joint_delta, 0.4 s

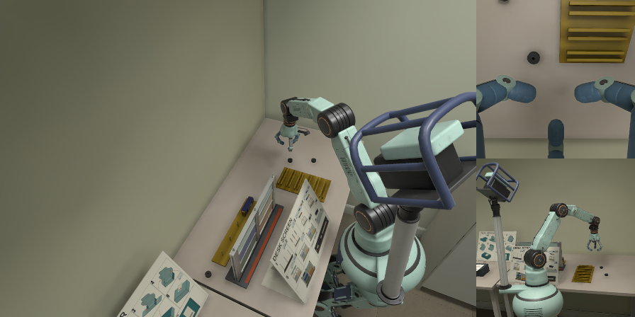R joints 50 31 84 9 59 -104, 352 -420 166, 0 0 -100, 64 77 0, 44, tips 0 -30 132, 26 15 133, -25 15 132. Torso joints 224. Base. Camera 213 721 1266, 24 -65 -72, -96 -27 -8

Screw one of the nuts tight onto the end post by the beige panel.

R524602458507443333499t500500500i500500500m500500500 B500500500
